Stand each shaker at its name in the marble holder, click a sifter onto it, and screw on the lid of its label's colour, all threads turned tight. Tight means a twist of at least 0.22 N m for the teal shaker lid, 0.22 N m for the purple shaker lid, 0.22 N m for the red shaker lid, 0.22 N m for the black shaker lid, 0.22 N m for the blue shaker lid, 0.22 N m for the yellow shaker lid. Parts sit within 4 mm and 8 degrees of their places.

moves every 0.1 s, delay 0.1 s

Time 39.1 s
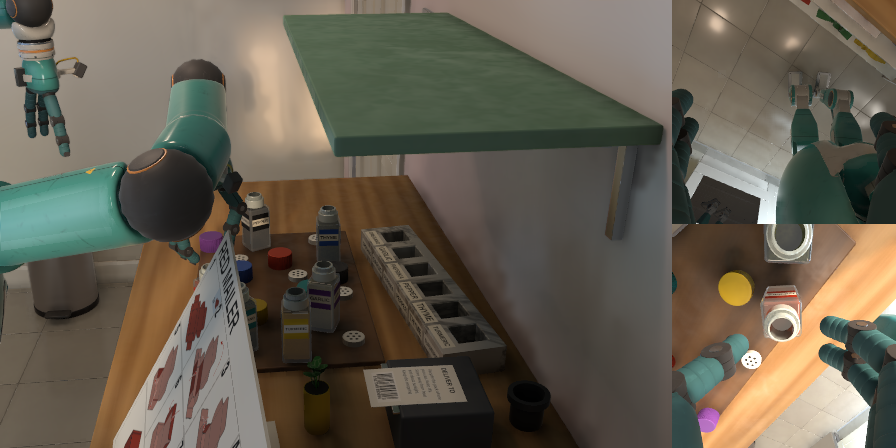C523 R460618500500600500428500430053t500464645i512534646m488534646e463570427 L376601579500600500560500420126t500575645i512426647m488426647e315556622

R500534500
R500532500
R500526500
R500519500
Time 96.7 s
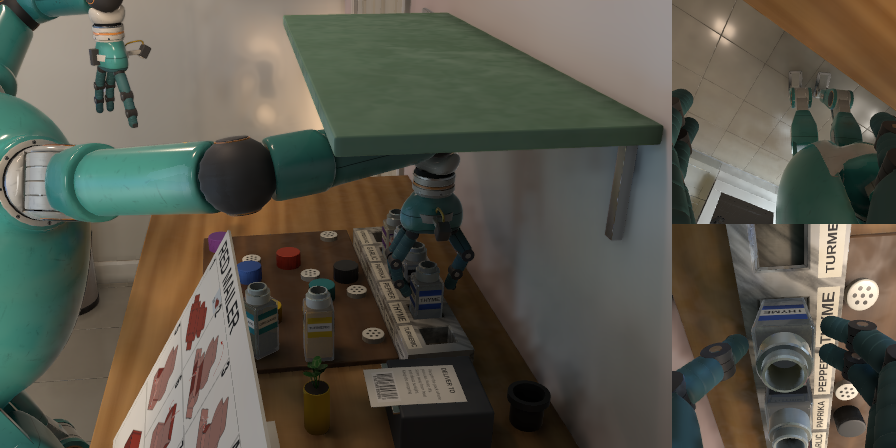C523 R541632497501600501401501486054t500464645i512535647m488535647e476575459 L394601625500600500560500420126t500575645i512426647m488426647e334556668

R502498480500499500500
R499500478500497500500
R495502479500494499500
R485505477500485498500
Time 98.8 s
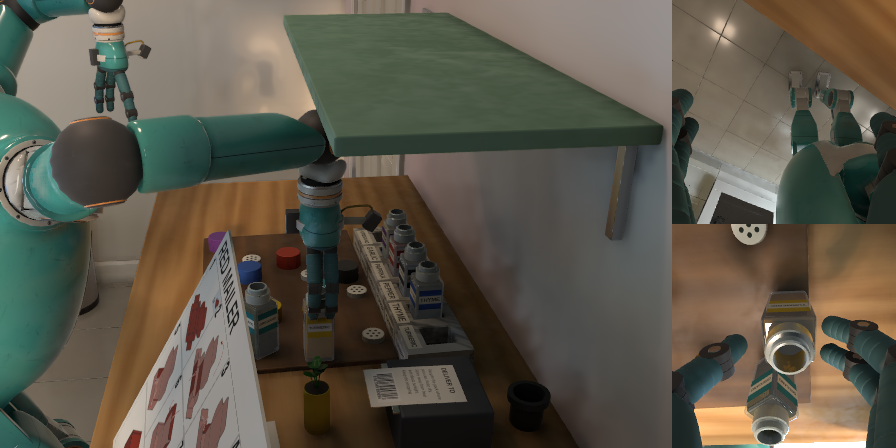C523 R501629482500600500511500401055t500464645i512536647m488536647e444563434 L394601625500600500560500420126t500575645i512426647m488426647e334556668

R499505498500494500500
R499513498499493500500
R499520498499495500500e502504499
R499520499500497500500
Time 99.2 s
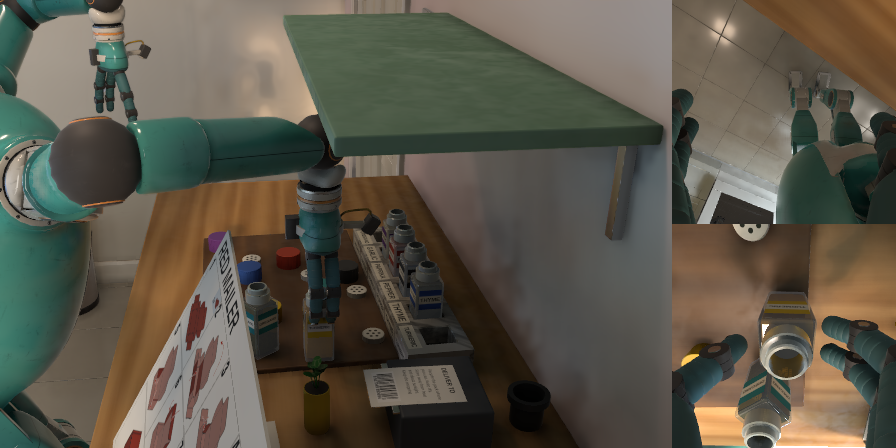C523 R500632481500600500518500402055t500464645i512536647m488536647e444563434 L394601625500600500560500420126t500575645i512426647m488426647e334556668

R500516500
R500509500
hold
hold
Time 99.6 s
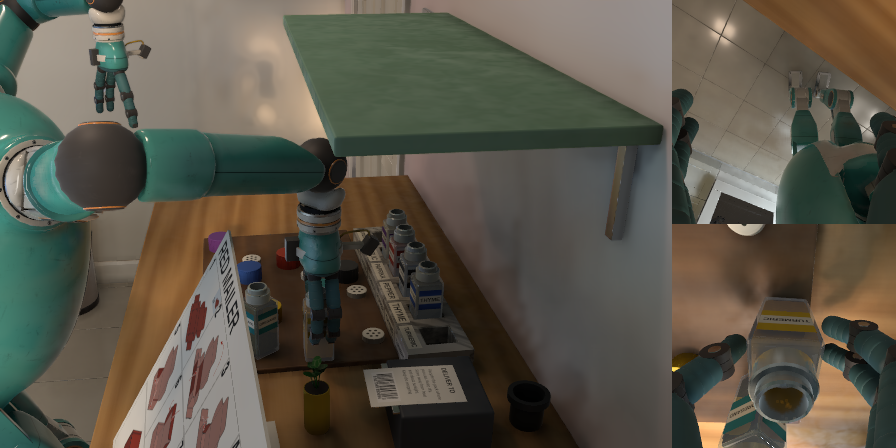C523 R500639481500600500521500402055t500464645i512536647m488536647e445564434 L394601625500600500560500420126t500575645i512426647m488426647e334556668

Rt500504500i500496500m500496500
Ri500495500m500495500
Rt500505500i500495500m500495500
Rt500504500i500495500m500495500
Rt500504500i500495500m500495500
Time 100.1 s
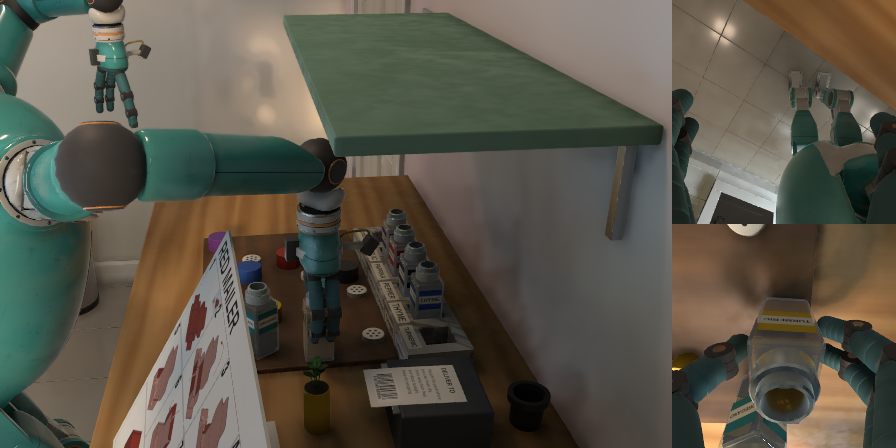C523 R500639481500600500521500402047t500467645i512532647m488532647e445564434 L394601625500600500560500420126t500575645i512426647m488426647e334556668

Rt500504500i500495500m500495500
Rt500504500i500495500m500495500
Rt500499500i500500499m500495500
Rt500505499i500495499m500496499
Rt500519494i500486496m500487496
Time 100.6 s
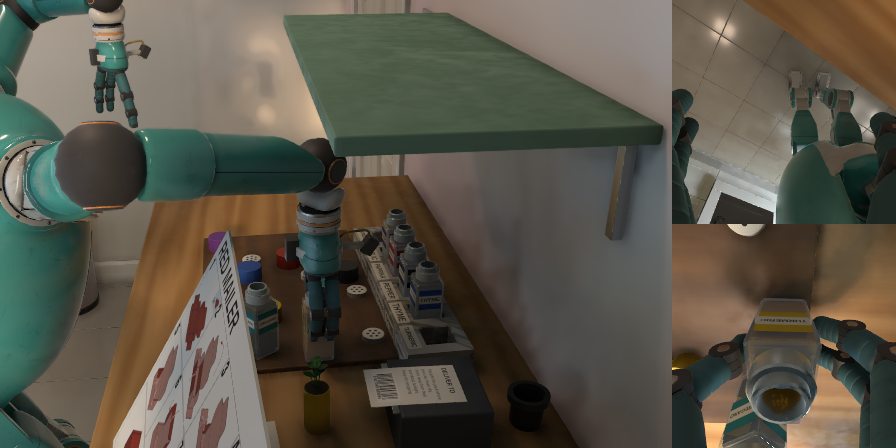C523 R500639481500600500521500402040t500470645i512528647m488526647e445564434 L394601625500600500560500420126t500575645i512426647m488426647e334556668

Rt500531488i500477493m500478492
Rt500534485i500474491m500475490
R500498500i500473490m500474490
R501489500500501500500
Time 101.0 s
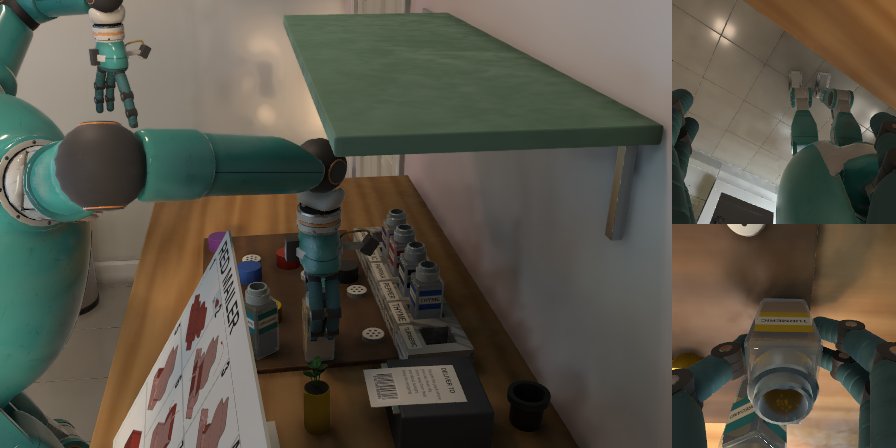C523 R500639481500600500521500402036t500473645i512527646m488525647e445564434 L394601625500600500560500420126t500575645i512426647m488426647e334556668

R502481500499502500500
R506482499497506501500
R511487499496510503500
R518493498494517505500
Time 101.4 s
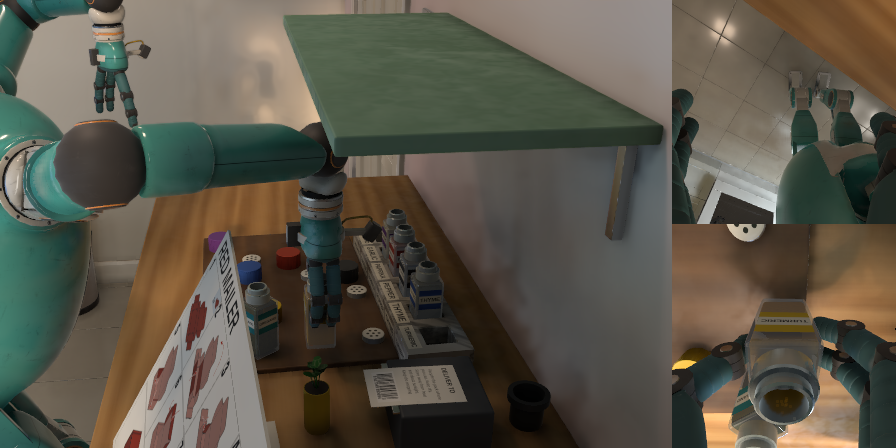C523 R501633481499600498516498401036t500473645i512527646m488525646e445564435 L394601625500600500560500420126t500575645i512426647m488426647e334556668

R525497497492523507500
R529498497493528507500
R531496497494530507500
R531494496496532506500
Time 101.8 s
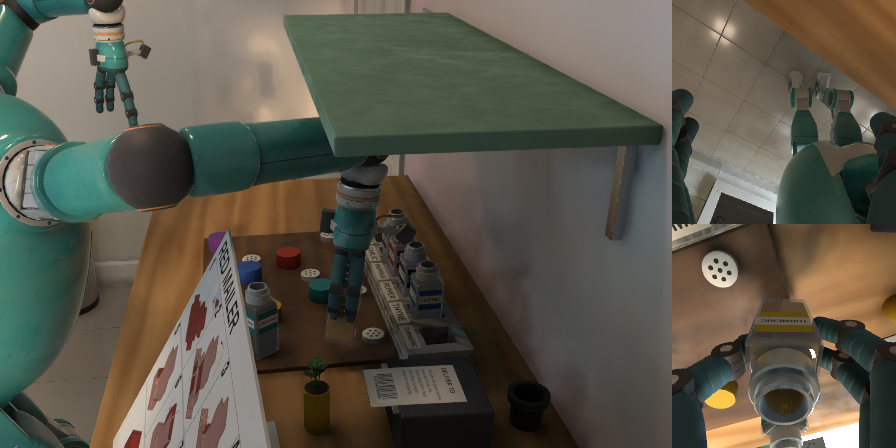C523 R511630480488599491484489402036t500473645i512527646m488525646e458567441 L395601625500600500560500420126t500575645i512426647m488426647e334556668

R531493496498534503500
R531493497499535500500
R531494499499534497500
R529495502499533494500
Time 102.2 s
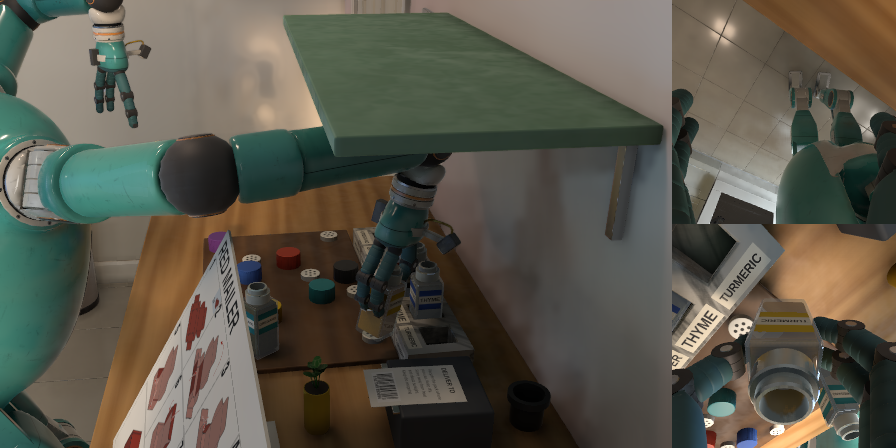C523 R523628478479598496444484419036t500473645i512527646m488525646e469572450 L395601625500600500560500420126t500575645i512426647m488426647e334556668

R527498503499533492500
R526500504497532490500
R524501504496529490500
R519502505496522492500
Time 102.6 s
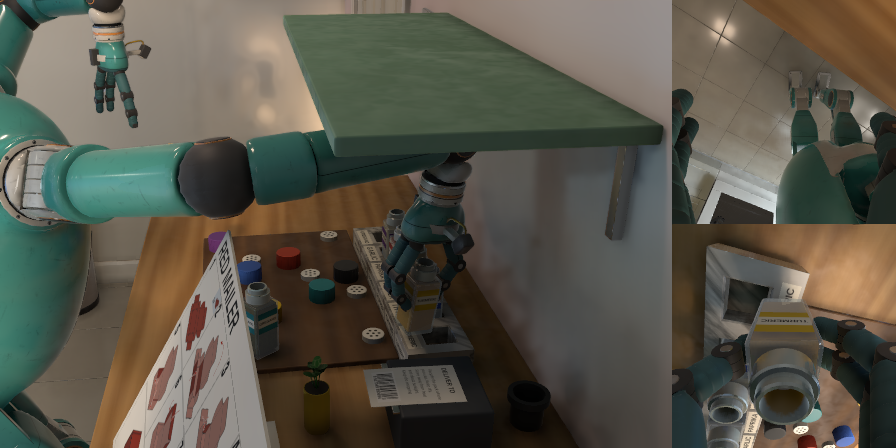C523 R535627479488599503411490456036t500473645i512527646m488525646e472574453 L395601625500600500560500420126t500575645i512426647m488426647e334556668

R513502504497516494500
R506501502498508496500
hold
hold
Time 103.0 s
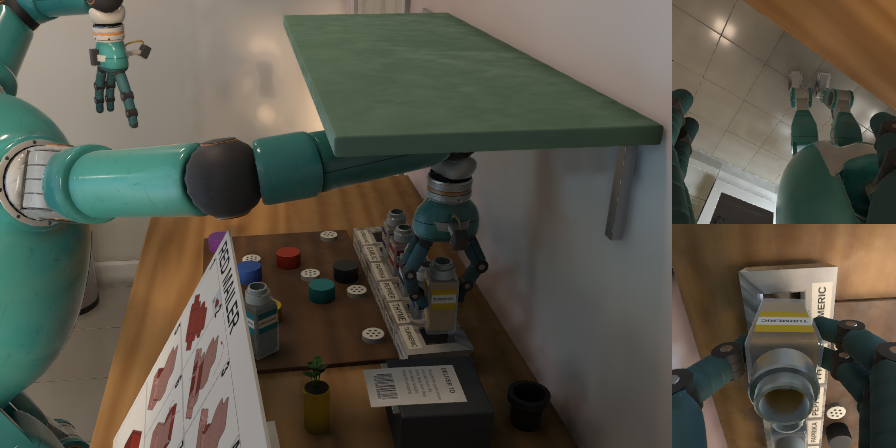C523 R543628481500600500401500486036t500473645i512527646m488525646e473575455 L395601625500600500560500420126t500575645i512426647m488426647e334556668

R500500500500500500500
hold
R500502500500499500500
R500508499500496501500
R500514499500496501500
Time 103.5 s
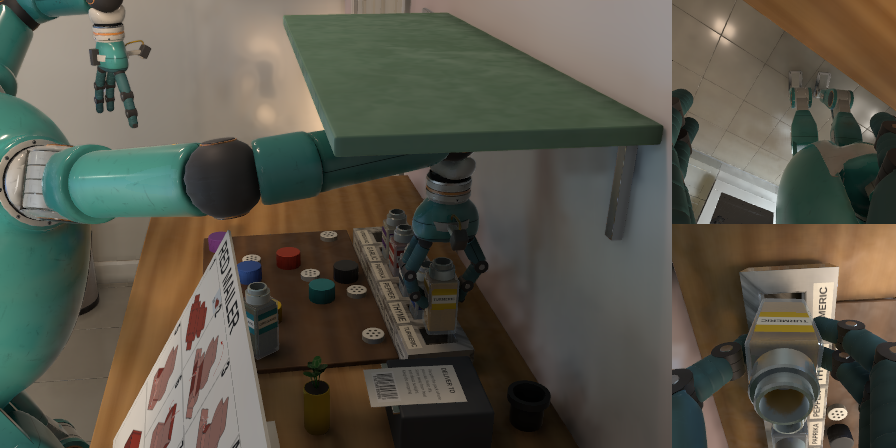C523 R543628481500600500401500485036t500473645i512527646m488525646e473575455 L395601625500600500560500420126t500575645i512426647m488426647e334556668

R500519500e500500500
R500520500500499500500
R500517500
R500513500
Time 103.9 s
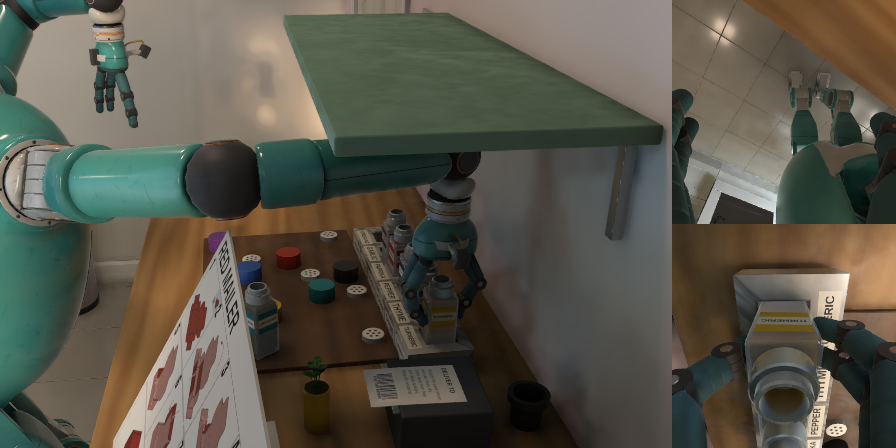C523 R543635480500600500402500481036t500473645i512527646m488525646e473575455 L394601625500600500560500420126t500575645i512426647m488426647e334556668

hold
R500503499
hold
hold
R500501500t500517495i500486497m500486496
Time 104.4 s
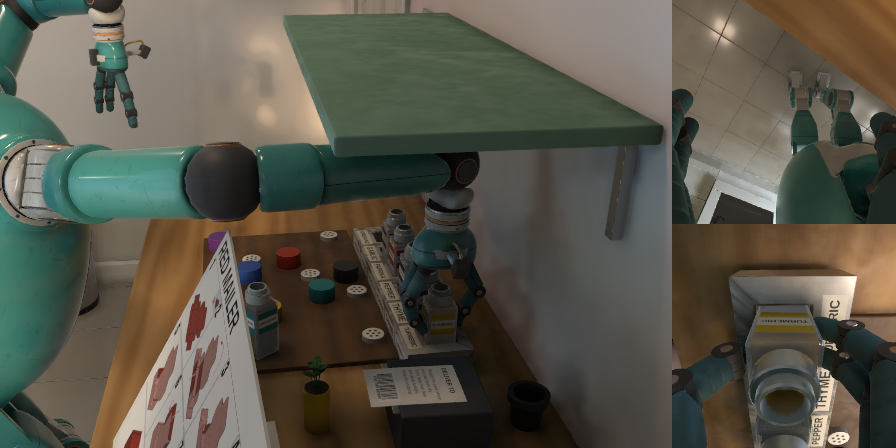C523 R543638480500600500402500481036t500473644i512527646m488525646e474576455 L394601625500600500560500420126t500575645i512426647m488426647e334556668

R500499500t500501500i500499500m500499500
R500498500t500499500i500501500m500501500
Rt500498500i500502500m500502500
R500498500t500497500i500503500m500503500
R500497500t500493500i500507500m500509500
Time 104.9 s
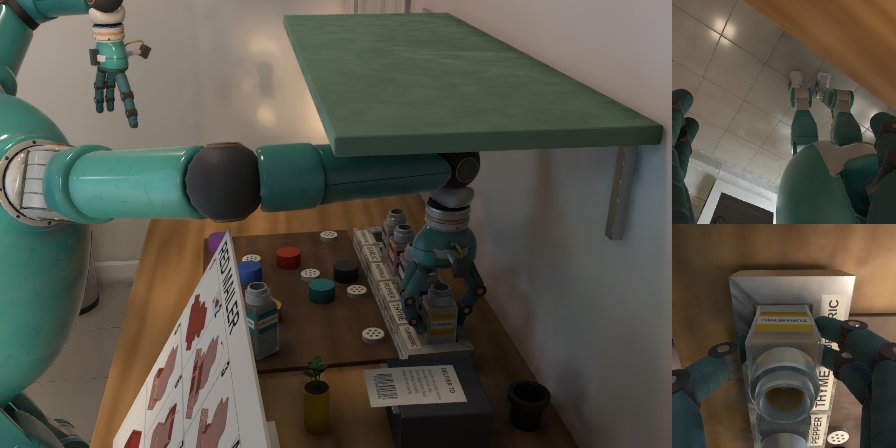C523 R543637480499600500402499481041t500470645i512529647m488528647e474576455 L394601625500600500560500420126t500575645i512426647m488426647e334556668

R500491500t500493501
R500486499m500506500
R500487497
R501492494
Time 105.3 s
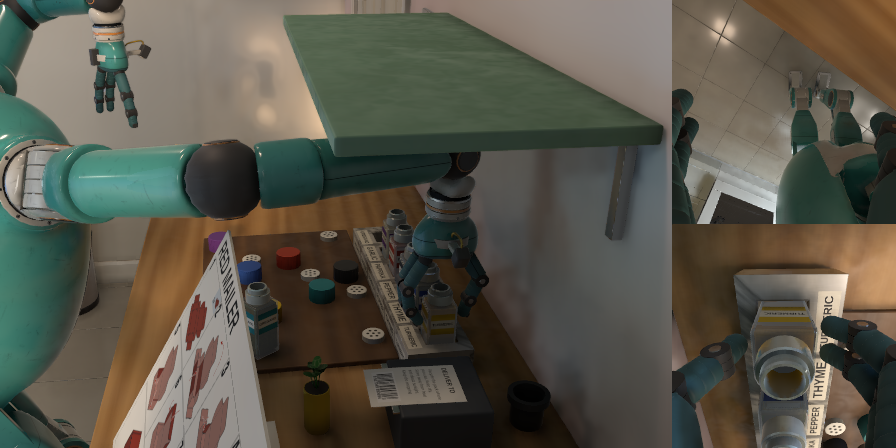C523 R543633480500600500402500481055t500463646i512535647m488535647e473575455 L394601625500600500560500420126t500575645i512426647m488426647e334556668

R503496487
R504498480
R503498475
R502497473500499500500
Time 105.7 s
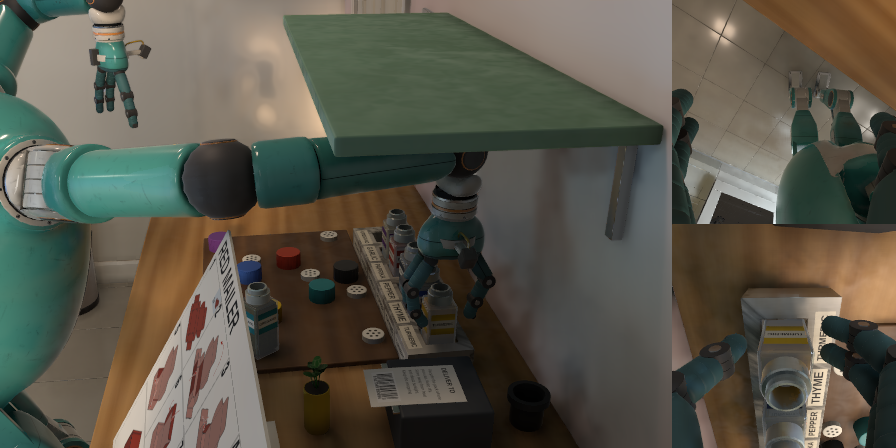C523 R544631473499600500402499481055t500463646i512536647m488536647e473575454 L395601625500600500560500420126t500575645i512426647m488426647e334556668

R502495470500497500500
R503494467500495499500
R508494466500494499500
R513494467500495500500
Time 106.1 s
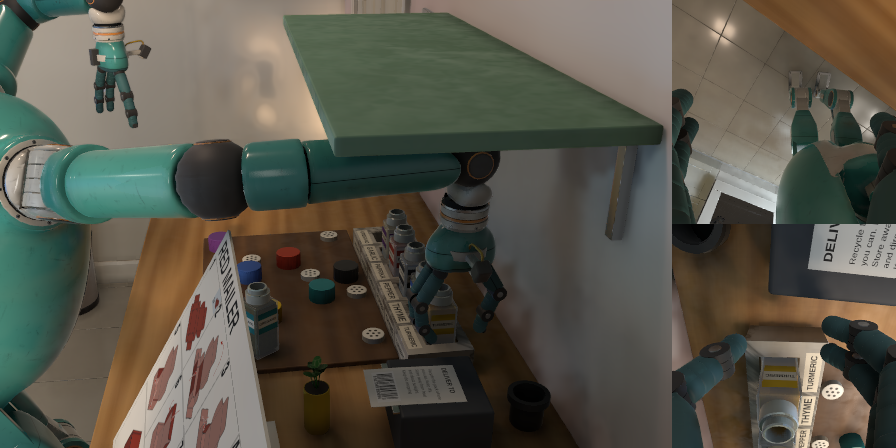C523 R545629460500600500403500476056t500463646i512536647m488536647e471574452 L394601625500600500560500420126t500575645i512426647m488426647e334556668

R512495473500495500500
R508496480500495500500
R500497486499496500500
R494498492499497499500
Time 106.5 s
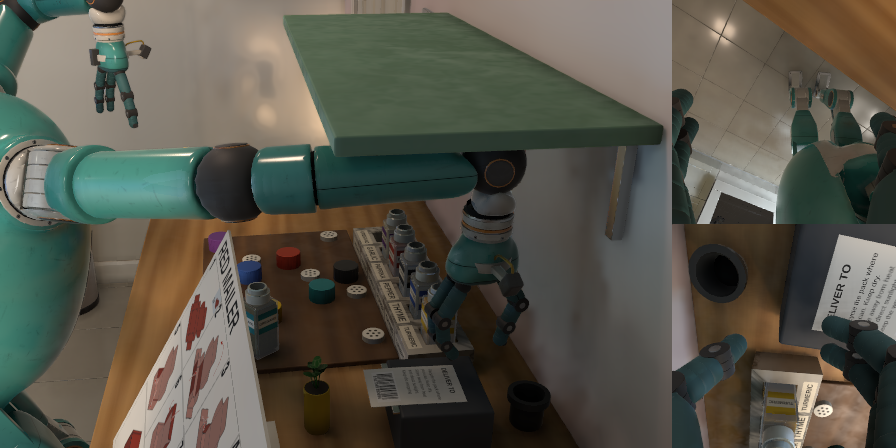C523 R549627449499600500405499469056t500463646i512536647m488536647e476577457 L395601625500600500560500420126t500575645i512426647m488426647e334556668

R494499495500498499500
hold
hold
hold
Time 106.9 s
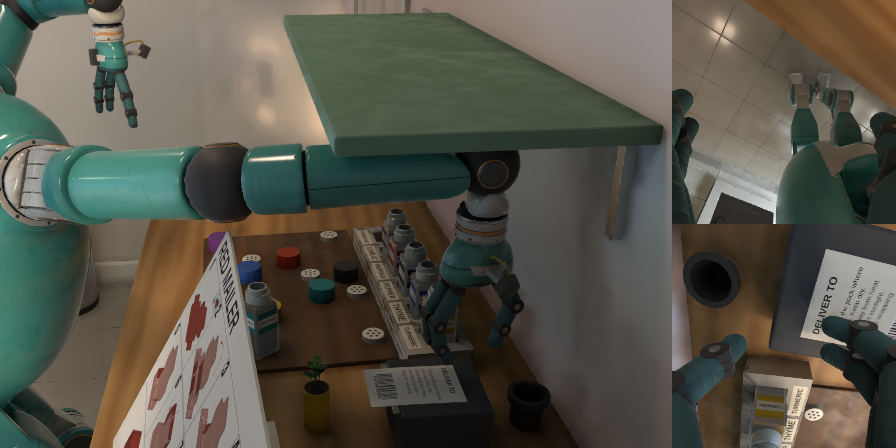C523 R547627447500600500406500466056t500463646i512536647m488536647e473576455 L394601625500600500560500420126t500575645i512426647m488426647e334556668

B499500500
B490502500
B476505500
B462509500
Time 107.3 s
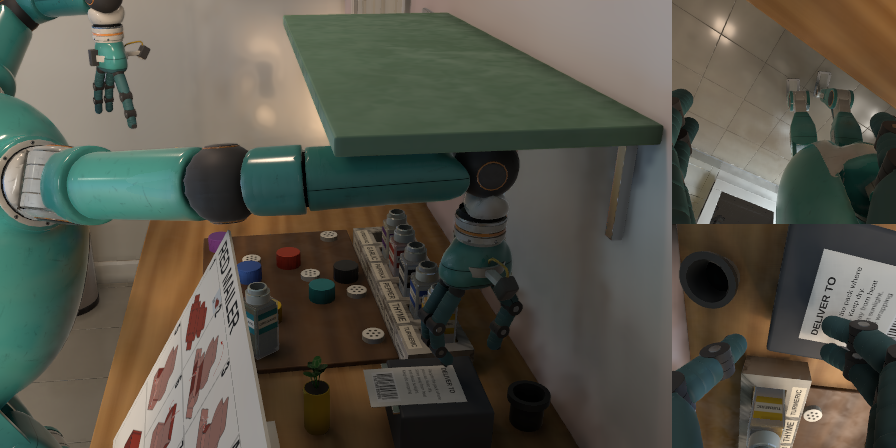C523 R547627447500600500406500467056t500463646i512536647m488536647e472576454 L394601624500600500560500420126t500575645i512426647m488426647e333556667

B455510500
B456510500
B465508500
B481504500
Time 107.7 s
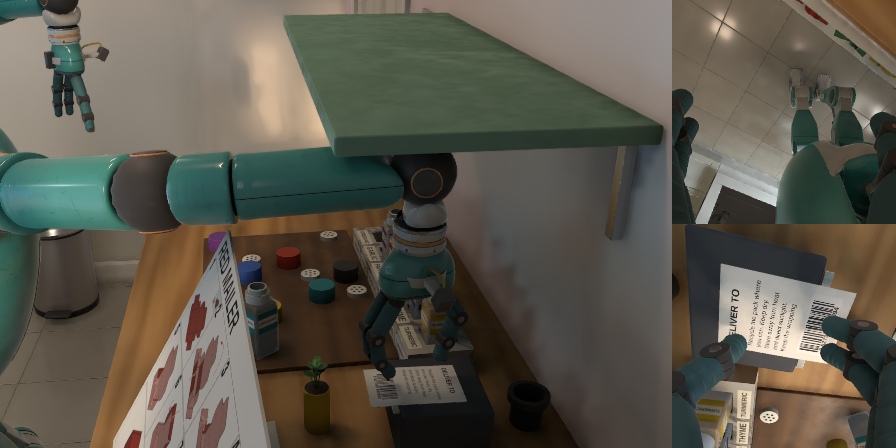C523 R526626438500600500406500467056t500463646i512536647m488536647e456576446 L374600615500600500560500420126t500575645i512426647m488426647e316555659

hold
hold
hold
hold
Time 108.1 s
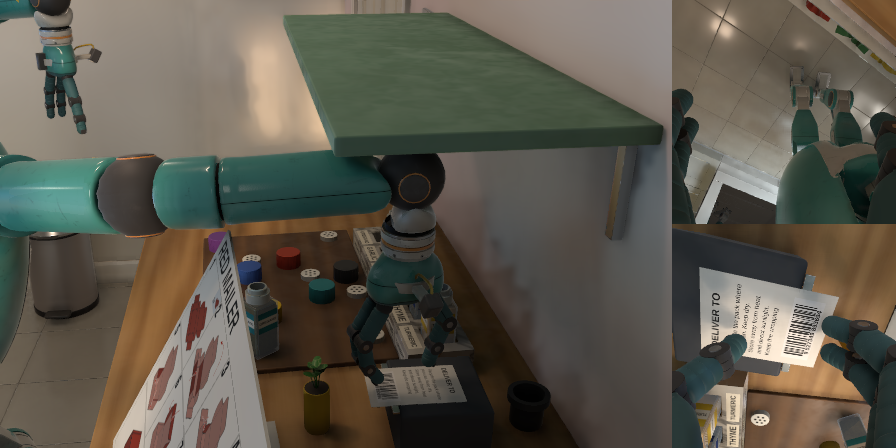C523 R525627437500600500406500466056t500463646i512536647m488536647e451576444 L373601615500600500560500420126t500575645i512426647m488426647e312556657

hold
hold
hold
hold
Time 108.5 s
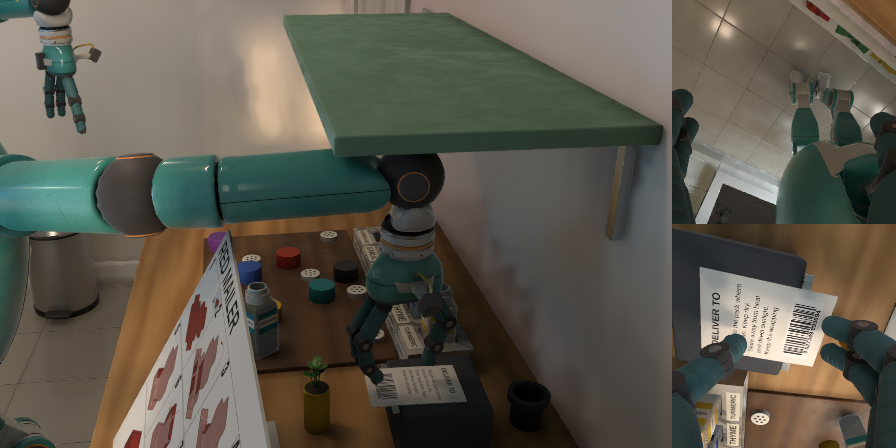C523 R525627437500600500406500467056t500463646i512536647m488536647e451576444 L372601614500600500560500420126t500575645i512426647m488426647e312556657

hold
R499500502
R494501511499498500500
R488501522498496499500
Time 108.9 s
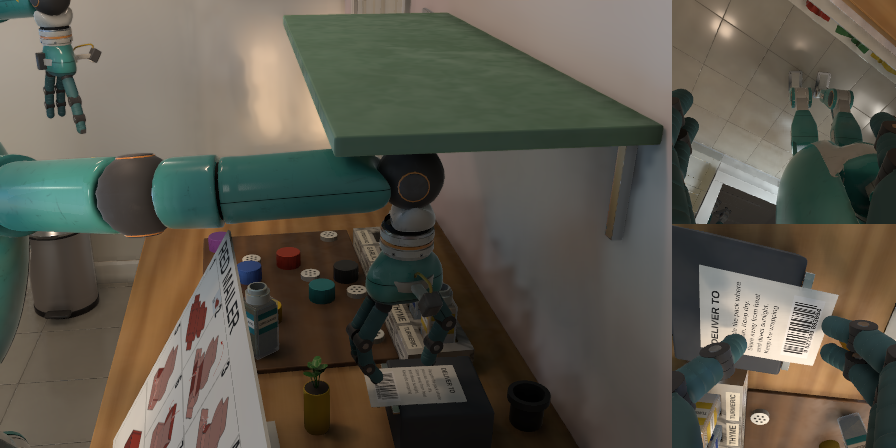C523 R525627438500600500406500466056t500463646i512536647m488536647e451576444 L372601614500600500560500420126t500575645i512426647m488426647e312556657

R480501533497495498500
R474503540497494498500
R469503541498492498500
R466502540499491498500
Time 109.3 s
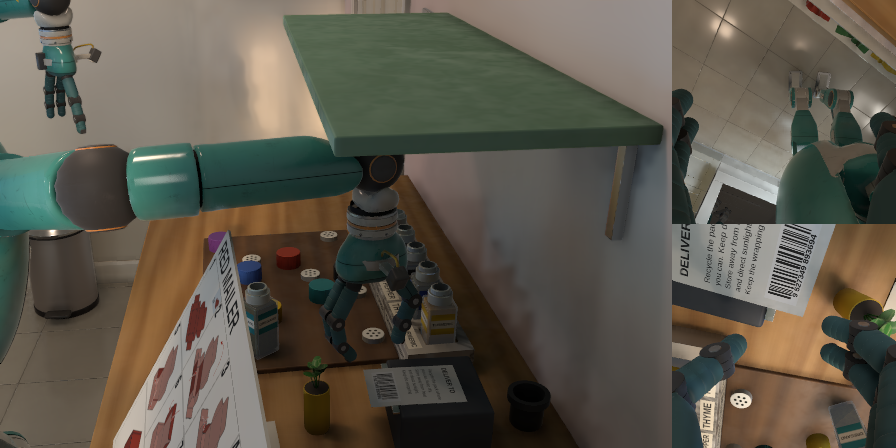C523 R516628453503600495409501458056t500463646i512536647m488536647e443571437 L372601614500600500560500420126t500575645i512426647m488426647e312556657

R462500536500491499500
R459498532500491499500
R457491529501490500500
R458485527502490501500e482494490
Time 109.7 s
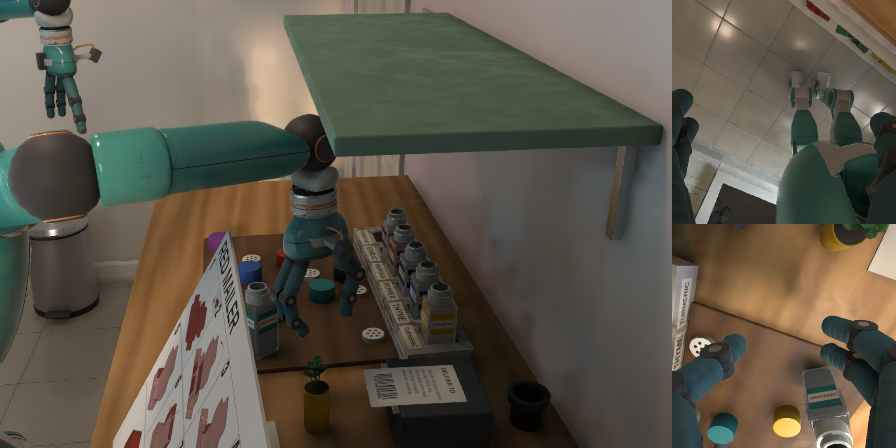C523 R499627468507600495416503446056t500463646i512536647m488536647e434566431 L372601614500600500560500420126t500575645i512426647m488426647e312556657

R461480526502491503500e488498492
R465478525502492504500
R473482522502493505500
R480492518502495505500
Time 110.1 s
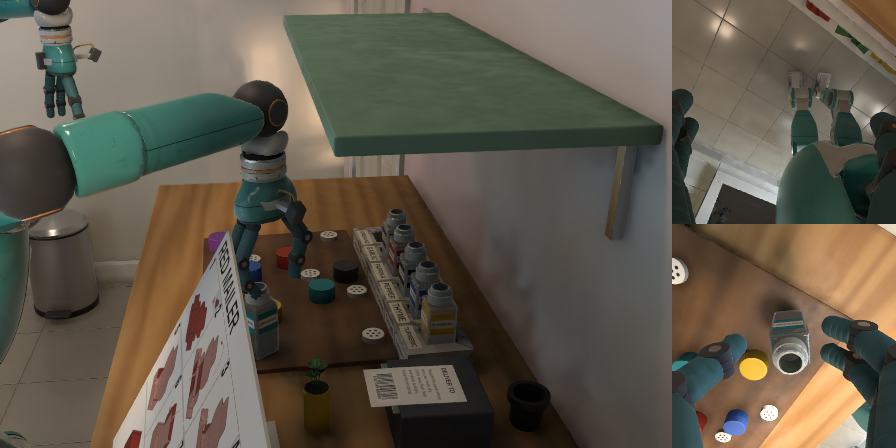C523 R483619480504600498423502436056t500463646i512536647m488536647e428564428 L372600614500600500560500420126t500575645i512426647m488426647e312555657

R488502512501496503500
R494509506
R497508503
R500503501
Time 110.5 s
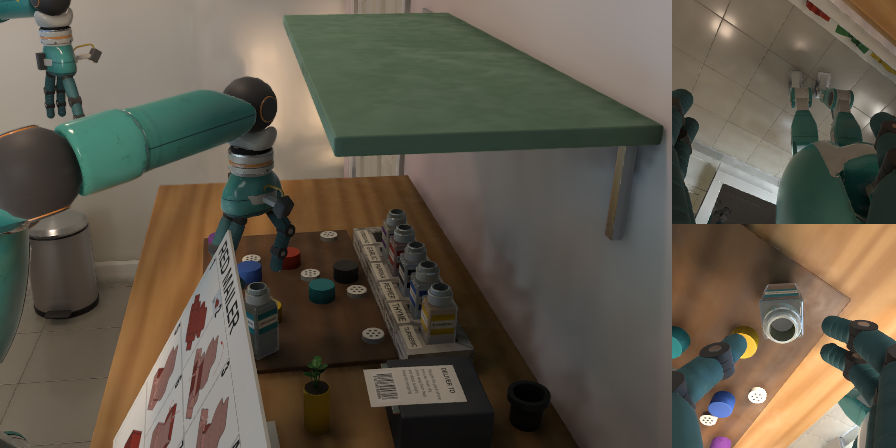C523 R478620484501600500426500432056t500463646i512536647m488536647e429564428 L372601614500600500560500420126t500575645i512426647m488426647e312555657

hold
hold
R502510498500499501500
R503521497
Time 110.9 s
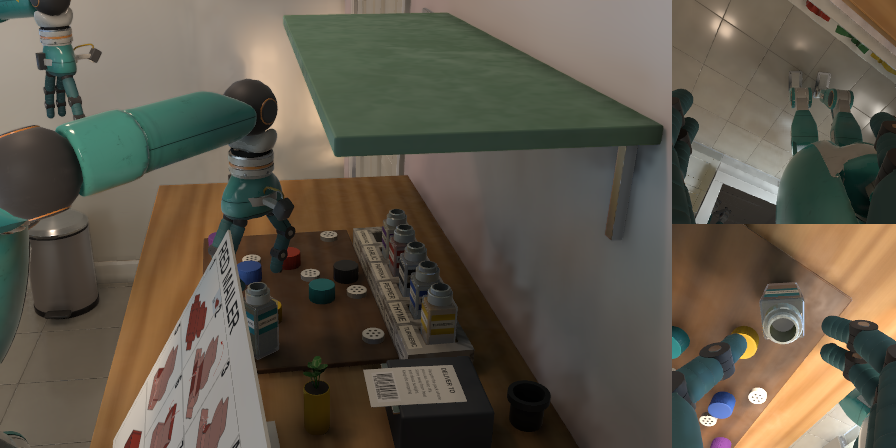C523 R478621484501600500426500432056t500463646i512536647m488536647e429564428 L372601614500600500560500420126t500575645i512426647m488426647e312555657

R503530498501499501500
R501534500
R500530500
R500522500
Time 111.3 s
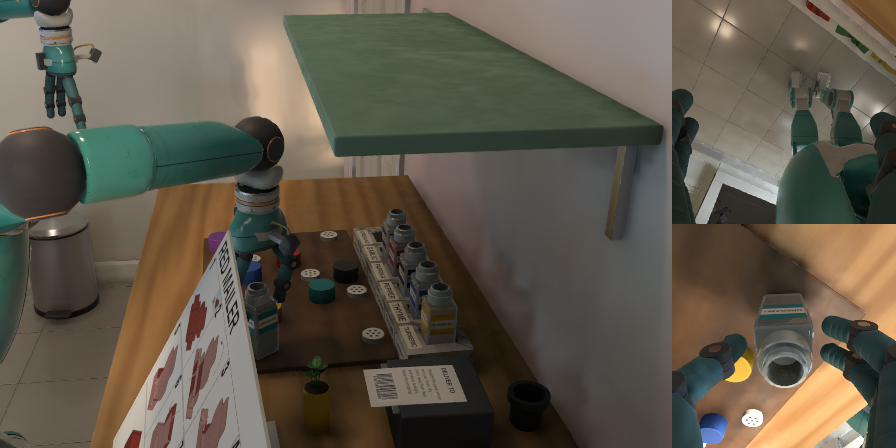C523 R479634484499600500428499431056t500463646i512536647m488536647e430564429 L372601614500600500560500420126t500575645i512426647m488426647e312555657

R500512500
hold
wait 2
Rt500505500i500495500m500495500
hold
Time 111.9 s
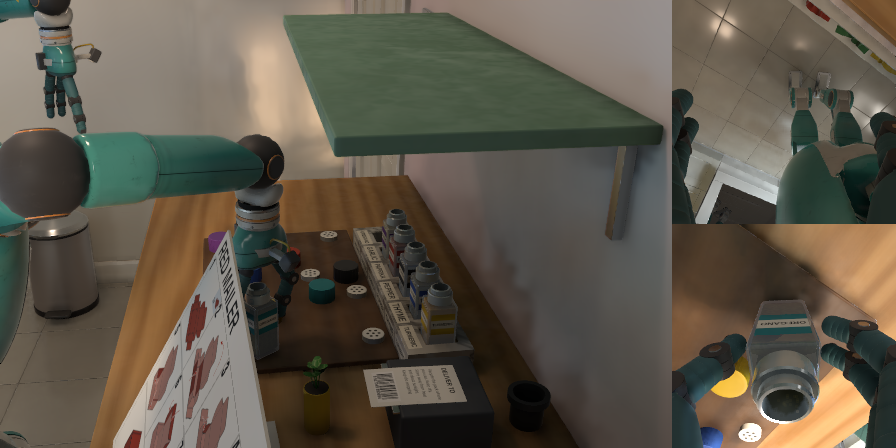C523 R479638484499600500427500431056t500463646i512536647m488536647e431564429 L372601614500600500560500420126t500575645i512426647m488426647e312555657

Rt500505500i500495500m500495500
Rt500506500i500495500m500494500
Rt500506500i500495500m500494500
Rt500506500i500495500m500494500
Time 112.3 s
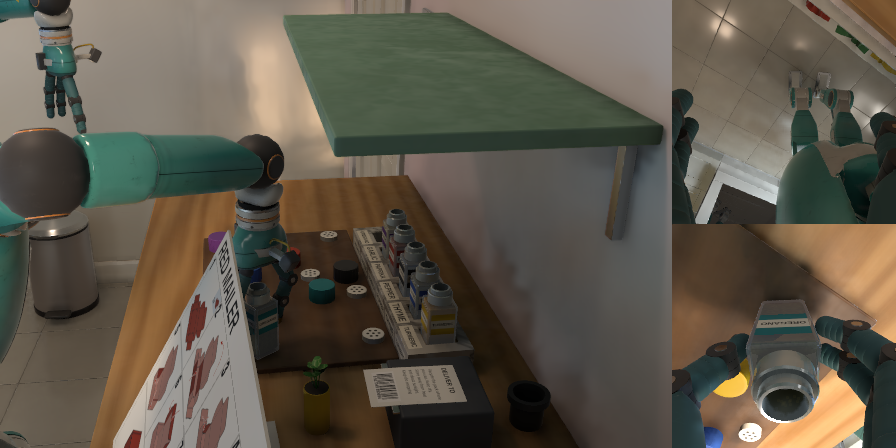C523 R479638484499600500428500431044t500469646i512530647m488530647e431564429 L372601614500600500560500420126t500575645i512426647m488426647e312555657

Rt500501500i500495500m500499500
Rt500513496i500491498m500490497
Rt500526490i500482494m500481494
Rt500535483i500474490m500473490
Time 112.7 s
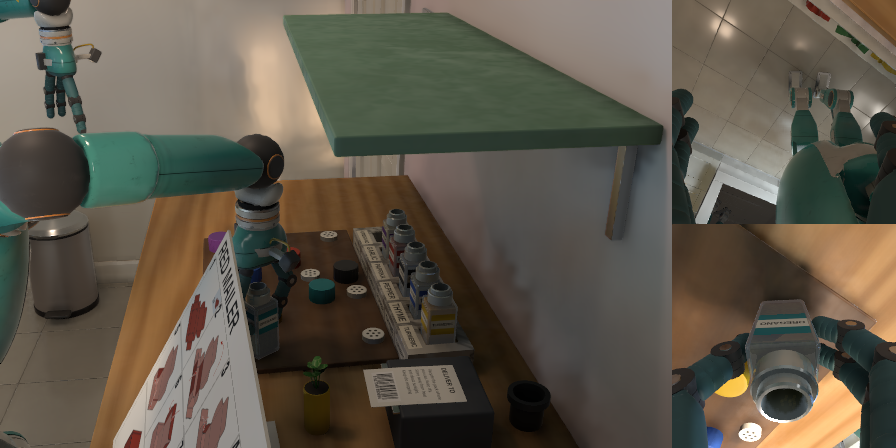C523 R479638484499600500427500431038t500472646i512527647m488527647e431564429 L372601614500600500560500420126t500575645i512426647m488426647e312555657

R500494501t500534484
R499484501i500473490m500472490
R499478505500501500500
R499479511500502501500
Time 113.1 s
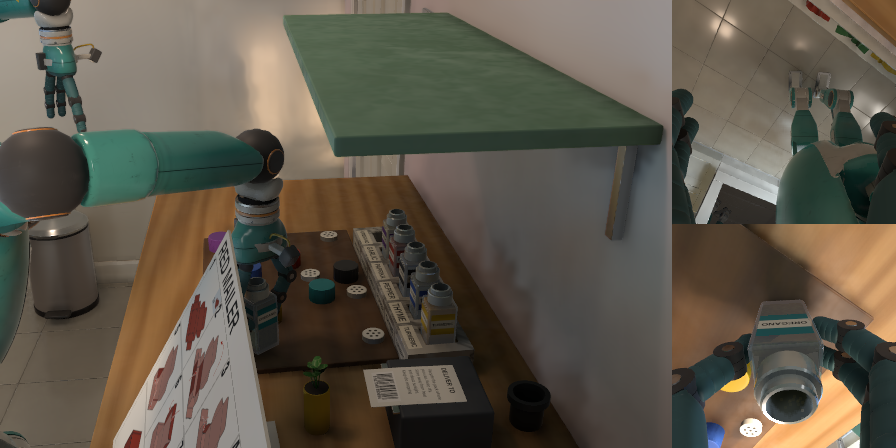C523 R479635484499600500428500431036t500474645i512527647m488527647e431564429 L372601614500600500560500420126t500575645i512426647m488426647e312555657

R499483522501504502500
R499486535501506504500
R498489543501507505500
R498493547502507504500
